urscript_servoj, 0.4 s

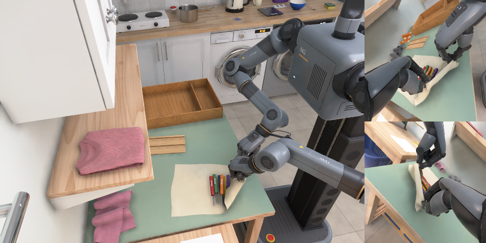R joints 43 33 -100 123 -9 -85 98, 340 59 876, 10 3 -99, 95 28 11, 0, tips 17 48 120, 24 57 125, 6 51 122, -14 43 57. L joints 0 66 -35 137 43 -52 9, 403 159 912, -2 2 -100, -65 76 3, 0, tips 11 -50 119, 23 -40 119, 6 -45 64, -14 -43 57. Torso joints 736. Base. Camera 681 720 1699, -9 -76 -64, -99 16 -5
servoj([0.7516, 0.5801, -1.7496, 2.1538, -0.1549, -1.4777, 1.7156]) # right
rq_move(255) # right
set_thumb([0.017, 0.048, 0.120]) # right
set_index([0.024, 0.057, 0.125]) # right
set_middle([0.006, 0.051, 0.122]) # right
set_ring([-0.014, 0.043, 0.057]) # right
servoj([-0.0041, 1.1480, -0.6183, 2.3919, 0.7512, -0.8995, 0.1540]) # left
rq_move(255) # left
set_thumb([0.011, -0.050, 0.119]) # left
set_index([0.023, -0.040, 0.119]) # left
set_middle([0.006, -0.045, 0.064]) # left
set_ring([-0.014, -0.043, 0.057]) # left
set_torso([0.736])
set_base([0.000, 0.000, 0.0000])

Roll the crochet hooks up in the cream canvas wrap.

servoj([0.7513, 0.5810, -1.7506, 2.1538, -0.1557, -1.4774, 1.7160]) # right
set_thumb([0.020, 0.063, 0.113]) # right
set_index([0.023, 0.044, 0.120]) # right
set_middle([0.006, 0.046, 0.119]) # right
set_ring([-0.013, 0.043, 0.057]) # right
servoj([-0.0540, 1.1657, -0.5898, 2.4064, 0.7348, -0.8540, 0.1598]) # left
set_thumb([0.019, -0.062, 0.113]) # left
set_index([0.023, -0.031, 0.113]) # left
set_middle([0.006, -0.044, 0.064]) # left
set_ring([-0.013, -0.043, 0.056]) # left
set_base([0.000, 0.000, 0.0003])
